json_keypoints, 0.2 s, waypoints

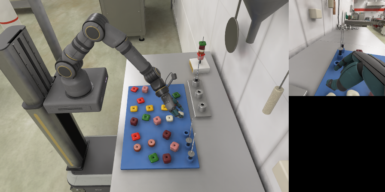R 575 -176 78, 68 -6 -73, -10 -100 -1, 17, tips 13 19 105, 13 60 105, 6 36 62. Base. Camera 463 -767 794, -6 70 -71, 100 1 -7
{"arm": {"points": [493.9, -168.3, 165.5, 577.3, -157.6, 77.9, 573.7, -194.1, 77.7], "thumb": [12.7, 18.7, 104.5], "index": [12.8, 59.8, 104.9], "middle": [5.5, 36.0, 62.0]}, "base": [0.0, 0.0, 0.000]}

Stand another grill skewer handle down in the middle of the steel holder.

{"arm": {"points": [475.1, -230.9, 169.0, 558.8, -221.8, 81.5, 554.4, -258.3, 81.3], "thumb": [12.6, 18.1, 104.5], "index": [12.7, 59.5, 104.9], "middle": [5.5, 36.3, 61.9]}, "base": [0.1, 0.1, 0.000]}
